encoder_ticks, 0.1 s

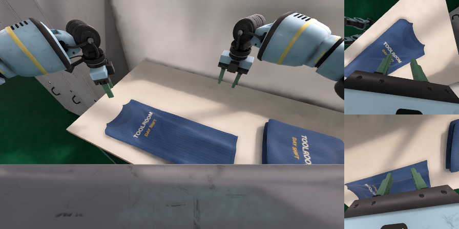R joints 102 33 -95 71 -86 89 67, 562 -240 1058, 0 0 -100, -48 -88 0, 50. L joints 101 42 -92 87 -88 90 -27, 514 257 1058, 0 0 -100, 95 31 0, 50. Torso joints 513. Base. Head 0 52. Camera 93 0 1431, 62 0 -79, 0 -100 0
3212,2423,972,2861,1070,3056,2809,50,3196,2528,1005,3038,1046,3071,1739,50,513,0,0,2048,2048,2640

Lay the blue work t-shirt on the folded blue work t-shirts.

3201,2415,973,2872,1060,3043,2715,50,3187,2530,1002,3068,1039,3061,1795,50,513,0,0,2048,2047,2640
